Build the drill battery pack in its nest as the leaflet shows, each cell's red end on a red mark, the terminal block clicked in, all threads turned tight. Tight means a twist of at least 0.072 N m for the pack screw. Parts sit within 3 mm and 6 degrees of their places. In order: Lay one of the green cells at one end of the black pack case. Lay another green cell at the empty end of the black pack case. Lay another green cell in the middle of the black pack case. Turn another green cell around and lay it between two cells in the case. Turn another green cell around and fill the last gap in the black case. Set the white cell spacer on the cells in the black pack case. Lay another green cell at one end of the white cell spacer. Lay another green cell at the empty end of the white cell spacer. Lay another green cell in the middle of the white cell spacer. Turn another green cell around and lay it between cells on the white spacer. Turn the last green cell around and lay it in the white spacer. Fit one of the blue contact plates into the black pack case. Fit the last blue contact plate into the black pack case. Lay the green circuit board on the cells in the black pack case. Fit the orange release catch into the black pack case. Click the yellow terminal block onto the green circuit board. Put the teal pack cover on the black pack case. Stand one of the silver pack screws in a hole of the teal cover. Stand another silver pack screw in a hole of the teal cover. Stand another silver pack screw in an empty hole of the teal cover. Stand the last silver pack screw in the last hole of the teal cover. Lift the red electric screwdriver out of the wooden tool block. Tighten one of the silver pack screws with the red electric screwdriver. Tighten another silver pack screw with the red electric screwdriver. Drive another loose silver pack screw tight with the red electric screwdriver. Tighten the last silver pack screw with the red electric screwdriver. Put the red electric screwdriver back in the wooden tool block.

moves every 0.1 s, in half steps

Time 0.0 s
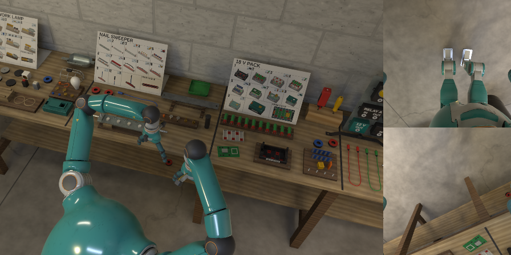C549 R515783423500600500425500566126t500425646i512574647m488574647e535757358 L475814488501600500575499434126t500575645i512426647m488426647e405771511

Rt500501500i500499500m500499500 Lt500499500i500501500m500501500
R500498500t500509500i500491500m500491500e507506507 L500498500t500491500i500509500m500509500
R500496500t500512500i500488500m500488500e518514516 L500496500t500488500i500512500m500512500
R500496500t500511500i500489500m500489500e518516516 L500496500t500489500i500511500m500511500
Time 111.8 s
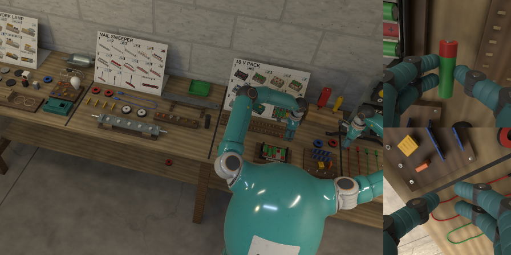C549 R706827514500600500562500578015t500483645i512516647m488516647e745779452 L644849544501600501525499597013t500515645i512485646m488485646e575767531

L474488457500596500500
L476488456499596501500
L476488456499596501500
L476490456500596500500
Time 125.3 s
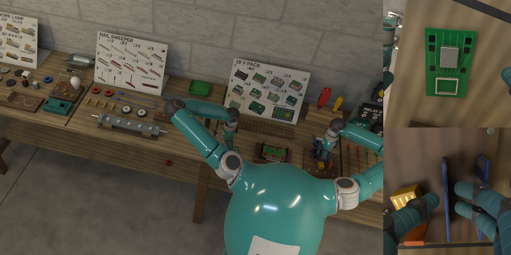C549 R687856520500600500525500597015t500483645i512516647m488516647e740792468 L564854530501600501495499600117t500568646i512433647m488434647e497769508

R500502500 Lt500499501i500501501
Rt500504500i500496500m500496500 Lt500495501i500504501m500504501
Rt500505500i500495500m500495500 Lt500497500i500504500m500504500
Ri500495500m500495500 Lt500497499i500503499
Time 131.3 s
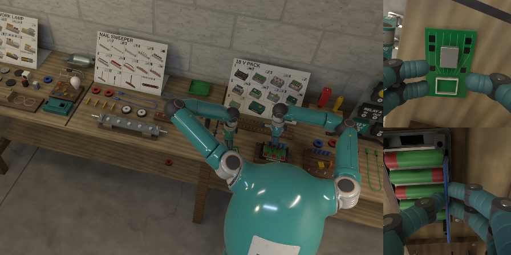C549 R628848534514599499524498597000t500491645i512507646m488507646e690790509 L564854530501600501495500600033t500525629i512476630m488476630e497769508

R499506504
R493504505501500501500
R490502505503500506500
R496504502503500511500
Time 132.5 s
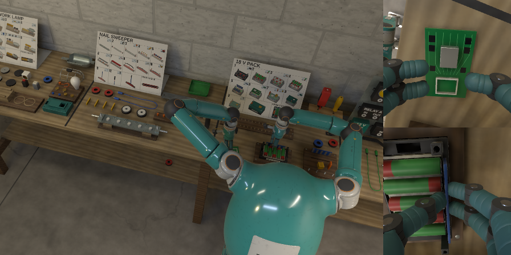C549 R628853534500600502524498597000t500492645i512508646m488508647e697794507 L564854530501600501495499600033t500525629i512475631m488475630e497769508

hold
hold
Rt500504498i500497499m500497499
Rt500499500i500499500m500499500
Rt500498500i500502500m500502500
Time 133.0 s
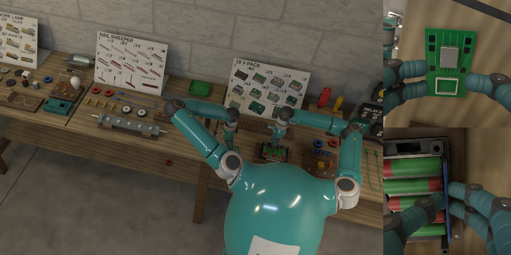C549 R628853534500600502524498597000t500491645i512508647m488508647e697794507 L564854530501600501495499600033t500525629i512475631m488475630e497769508

Rt500497500i500503500m500503500
Rt500497500i500504500m500504500
Rt500496500i500505500m500505500
hold
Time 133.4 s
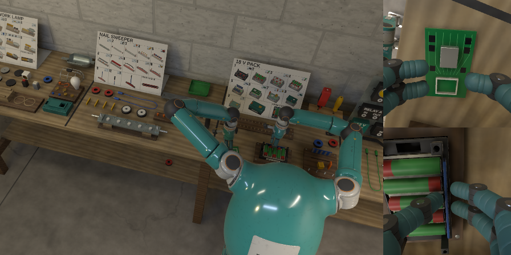C549 R628853534500600502524498597008t500487645i512512647m488512647e697794507 L564854530501600501495499600033t500525629i512475631m488475630e497769508

Rt500497500
hold
hold
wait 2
R503488500
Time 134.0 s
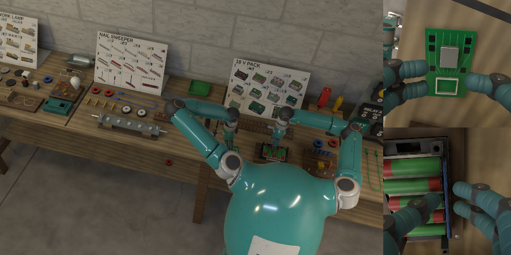C549 R628852534500600502524498597012t500484645i512514647m488514647e697794507 L564854530501600501495500600033t500525629i512475631m488475630e497769508

R507474498t500499500i500501500m500502500
R523468499
R544472497m500501500
R575484495i500501500
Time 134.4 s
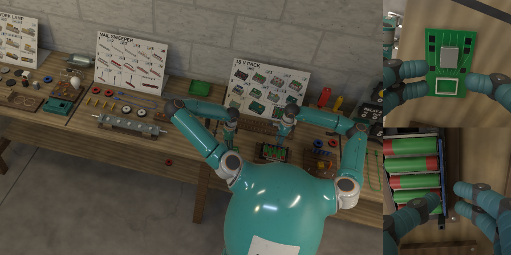C549 R635846534500600503524497597014t500484645i512515647m488515647e702791505 L564854530501600501495499600033t500525629i512475631m488475630e497769508

R602496493
R619504492497500500500
R629508493
R630508492
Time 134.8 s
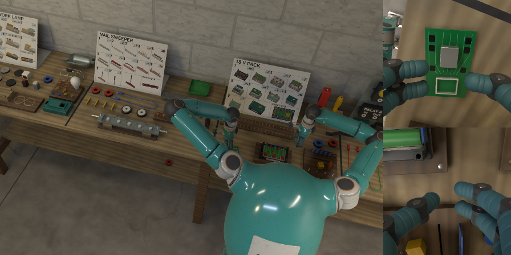C549 R661847532500600502524499597015t500484645i512515647m488515647e721792492 L564854530501600501495500600033t500525629i512475631m488475630e497769508

R628508490499500499500e577494422
R621508492e562490427
R607506493e548494436
R575504495499500499500e531494455
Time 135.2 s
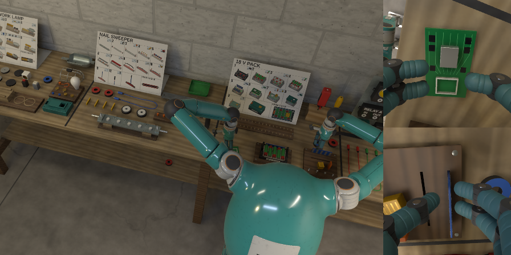C549 R686848530500600501525499597015t500484645i512515647m488515647e735790476 L564854530501600501495499600033t500525629i512475631m488475630e497769508

R545504498
R521500501
hold
R500500500
hold
R500502500
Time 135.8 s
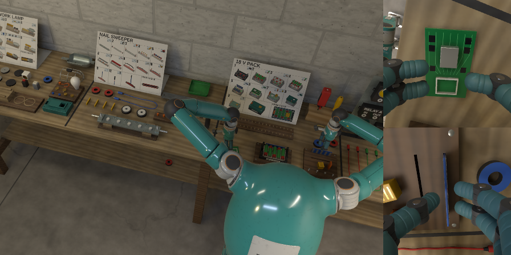C549 R690849530500600500524499597015t500484645i512515647m488515647e737790473 L564854530501600501495500600033t500525629i512475631m488475630e497769508

R499514499
R500526497499502501500
R501532499
R500530500500500500500
